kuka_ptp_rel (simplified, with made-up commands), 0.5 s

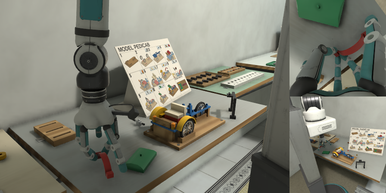R joints -68 76 98 0 6 -24, 224 403 39, 0 0 -100, -4 100 0, 14, tips 0 -15 146, 98 -32 141, 8 12 146, -8 12 146, -97 -31 141. Torso joints 976. Base. Camera -358 525 388, 87 -38 -31, -41 -91 0

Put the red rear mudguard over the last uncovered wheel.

PTP_REL {A1 9.66, A2 -10.44, A3 17.93, A4 -1.44, A5 -7.62, A6 7.25}
GRIP(0.0)
SET_index({index_x -4.6, index_y 1.7, index_z 2.5})
SET_little({little_x 3.4, little_y 1.3, little_z 1.9})
